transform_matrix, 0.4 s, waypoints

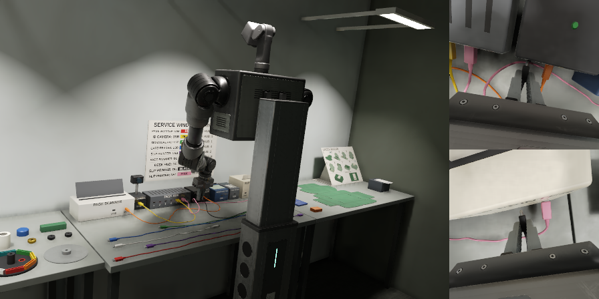R 486 -421 805, 31 1 -95, 7 -100 1, 11. L 501 -39 802, 17 2 -98, 8 -100 0, 11. Base. Camera -1192 1019 1436, 81 -57 -17, -56 -82 10
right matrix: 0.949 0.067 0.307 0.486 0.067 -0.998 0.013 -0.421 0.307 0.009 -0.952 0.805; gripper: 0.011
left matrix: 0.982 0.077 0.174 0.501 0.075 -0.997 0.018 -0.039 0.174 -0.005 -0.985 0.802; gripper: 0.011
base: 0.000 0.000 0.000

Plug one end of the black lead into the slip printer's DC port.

right matrix: 0.949 0.067 0.307 0.496 0.067 -0.998 0.013 -0.420 0.308 0.008 -0.951 0.806; gripper: 0.000
left matrix: 0.985 0.075 0.157 0.513 0.073 -0.997 0.018 -0.039 0.158 -0.007 -0.987 0.802; gripper: 0.000
